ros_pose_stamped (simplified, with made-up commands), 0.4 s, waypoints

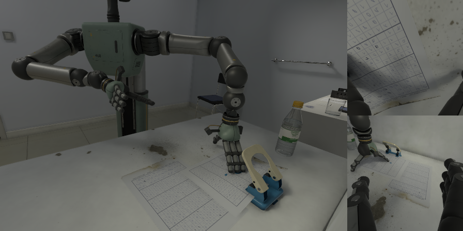R 445 333 1028, 32 92 -23, 94 -28 20, 126, tips 0 -76 145, 23 74 147, 0 74 147, -23 74 147. L 357 662 821, 3 0 -100, -91 -41 -2, 126, tips 0 102 125, 23 -102 129, 0 -102 128, -23 -102 128. Camera 997 614 1206, -91 -24 -34, -27 96 5
right_pose: {position: {x: 0.4448, y: 0.3331, z: 1.0276}, orientation: {x: -0.589, y: -0.518, z: -0.540, w: 0.305}}
right_gripper: {position: 0.1261}
right_thumb: {thumb_x: 0.0000, thumb_y: -0.0756, thumb_z: 0.1451}
right_index: {index_x: 0.0230, index_y: 0.0737, index_z: 0.1467}
right_middle: {middle_x: 0.0000, middle_y: 0.0737, middle_z: 0.1467}
right_ring: {ring_x: -0.0230, ring_y: 0.0737, ring_z: 0.1467}
left_pose: {position: {x: 0.3569, y: 0.6617, z: 0.8211}, orientation: {x: -0.840, y: 0.543, z: -0.012, w: 0.006}}
left_gripper: {position: 0.1261}
left_thumb: {thumb_x: 0.0000, thumb_y: 0.1022, thumb_z: 0.1249}
left_index: {index_x: 0.0230, index_y: -0.1019, index_z: 0.1288}
left_middle: {middle_x: 0.0000, middle_y: -0.1023, middle_z: 0.1285}
left_ring: {ring_x: -0.0230, ring_y: -0.1024, ring_z: 0.1284}

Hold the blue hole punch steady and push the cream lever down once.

right_pose: {position: {x: 0.4453, y: 0.3336, z: 1.0271}, orientation: {x: -0.589, y: -0.519, z: -0.540, w: 0.305}}
right_thumb: {thumb_x: 0.0000, thumb_y: -0.0762, thumb_z: 0.1445}
right_index: {index_x: 0.0230, index_y: 0.0736, index_z: 0.1468}
right_middle: {middle_x: 0.0000, middle_y: 0.0736, middle_z: 0.1468}
right_ring: {ring_x: -0.0230, ring_y: 0.0736, ring_z: 0.1468}
left_pose: {position: {x: 0.3548, y: 0.6618, z: 0.8159}, orientation: {x: -0.841, y: 0.542, z: -0.004, w: -0.012}}
left_thumb: {thumb_x: 0.0000, thumb_y: 0.1024, thumb_z: 0.1243}
left_index: {index_x: 0.0230, index_y: -0.1024, index_z: 0.1281}
left_middle: {middle_x: 0.0000, middle_y: -0.1025, middle_z: 0.1281}
left_ring: {ring_x: -0.0230, ring_y: -0.0983, ring_z: 0.1317}
